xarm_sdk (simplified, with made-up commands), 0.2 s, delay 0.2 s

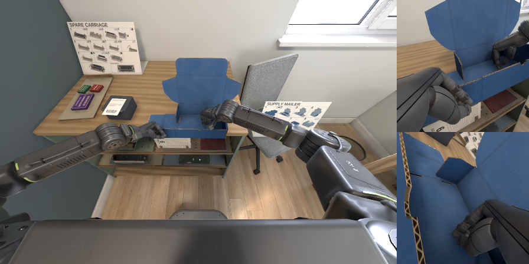R 556 -33 814, 8 5 -100, 78 62 10, 0, tips 11 37 101, 20 41 105, 2 40 104, -11 42 102, -23 44 92. L 448 155 858, -2 -59 -81, -99 13 -7, 0, tips 11 -33 103, 18 -40 105, 4 -41 105, -11 -42 102, -23 -44 92. Base. Head 0 54. Camera 124 1 1339, 58 0 -81, 0 -100 0
right.set_servo_cartesian([556.2, -32.8, 814.1, 174.4, 0.5, 128.7])
right.set_gripper_position(0)
right.move_thumb(10.9, 37.2, 100.8)
right.move_index(19.8, 40.6, 105.1)
right.move_middle(2.3, 40.5, 104.3)
right.move_ring(-10.8, 42.4, 101.8)
right.move_little(-23.5, 43.9, 91.8)
left.set_servo_cartesian([447.8, 154.7, 858.4, -175.4, -35.8, -100.1])
left.set_gripper_position(0)
left.move_thumb(11.0, -32.7, 102.9)
left.move_index(18.1, -39.9, 104.8)
left.move_middle(3.7, -41.0, 105.0)
left.move_ring(-10.7, -42.4, 102.5)
left.move_little(-23.5, -44.1, 91.7)
base.move(0.0, 0.0, 0.0)
head.move(-0.1, 54.5)

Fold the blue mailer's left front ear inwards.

right.set_servo_cartesian([555.3, -32.9, 809.3, 174.7, 0.3, 128.7])
right.set_gripper_position(1)
right.move_thumb(10.1, 36.8, 100.9)
right.move_index(20.2, 41.9, 105.7)
right.move_middle(1.9, 42.4, 106.0)
right.move_ring(-10.7, 42.4, 101.8)
right.move_little(-23.4, 44.1, 91.8)
left.set_servo_cartesian([509.5, 124.0, 860.7, -175.5, -35.6, -100.1])
left.move_thumb(11.9, -33.0, 102.8)
left.move_index(17.9, -38.6, 104.7)
left.move_middle(3.7, -40.6, 104.7)
left.move_ring(-10.7, -42.5, 102.5)
base.move(0.0, 0.1, 0.0)
head.move(-0.1, 54.4)
